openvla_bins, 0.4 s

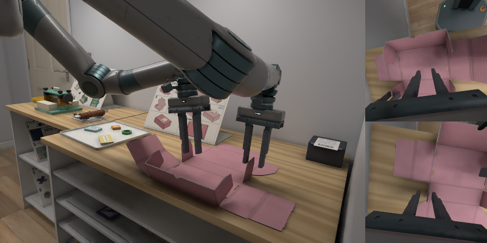R 218 122 760, -8 98 20, -81 -18 56, 38. L 30 88 774, 8 99 7, -80 2 59, 36. Base. Camera 375, 4 -96 -26

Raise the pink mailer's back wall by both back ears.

127 140 131 128 128 128 76 116 116 134 128 130 127 78 128 128 128
